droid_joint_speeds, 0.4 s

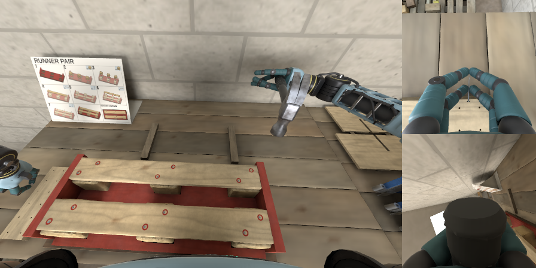R joints 90 60 -100 74 10 55 -83, 612 -206 255, 36 93 0, -30 11 -95, 0, tips 19 23 127, 19 33 141, -19 10 139, -19 -10 140. L joints 93 106 -111 108 -126 74 7, 321 628 14, 4 48 -88, 100 -7 0, 0, tips 19 7 131, 19 -7 131, -19 -8 131, -19 8 131. Torso joints 636. Base. Head 0 50. Camera 130 0 519, 63 0 -77, 0 -100 0

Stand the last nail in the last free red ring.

[0.00, 0.00, 0.00, 0.00, 0.00, 0.00, 0.00, 1.00, 0.000, 0.000, 0.000, 0.000, 0.000, 0.000, 0.000, 0.003, 0.001, 0.000, 0.000, 0.000, 0.00, 0.00, 0.01, 0.00, 0.00, 0.00, -0.01, 1.00, 0.000, 0.000, 0.000, 0.000, 0.000, 0.000, 0.000, 0.000, 0.000, 0.000, 0.000, 0.000, 0.000, 0.000, 0.000, 0.000, 0.00, 0.00]
